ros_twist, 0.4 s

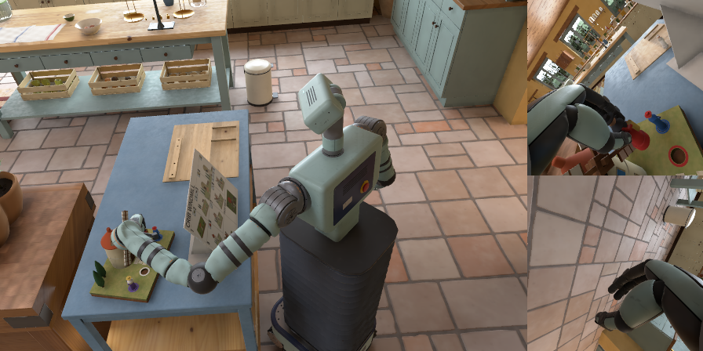R 142 -597 596, -50 -61 -61, 86 -35 -36, 30, tips 13 18 105, 17 61 105, 4 60 106. L 462 504 1025, 21 -15 -97, -81 53 -26, 14, tips 12 -25 104, 18 -52 105, 4 -50 105. Base. Camera -537 829 2134, 53 -50 -68, -73 -68 -6

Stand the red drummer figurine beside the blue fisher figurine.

right_twist: {linear: {x: 0.000, y: 0.000, z: 0.000}, angular: {x: 0.00, y: 0.00, z: 0.00}}
right_gripper: {position: 0.030}
right_thumb: {thumb_x: 0.000, thumb_y: 0.000, thumb_z: 0.000}
right_index: {index_x: 0.000, index_y: 0.000, index_z: 0.000}
right_middle: {middle_x: 0.000, middle_y: 0.000, middle_z: 0.000}
left_twist: {linear: {x: 0.017, y: -0.028, z: -0.186}, angular: {x: 0.09, y: 0.12, z: -0.30}}
left_gripper: {position: 0.000}
left_thumb: {thumb_x: 0.001, thumb_y: -0.006, thumb_z: -0.001}
left_index: {index_x: 0.001, index_y: 0.003, index_z: -0.002}
left_middle: {middle_x: 0.000, middle_y: 0.003, middle_z: 0.000}
cmd_vel: {linear: {x: 0.000, y: 0.000}, angular: {z: 0.000}}
